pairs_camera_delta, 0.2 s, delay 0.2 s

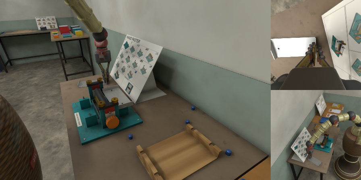R -188 -72 986, 3 87 49, 99 -11 13, 2. Base. Camera 433, -3 -87 -49

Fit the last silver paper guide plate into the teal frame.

position x=-1 y=-25 z=-17 rotation rx=-0.2 ry=-3.9 rz=-2.2 grip=-2 | base forward=+0 left=+0 turn_left=+0.0
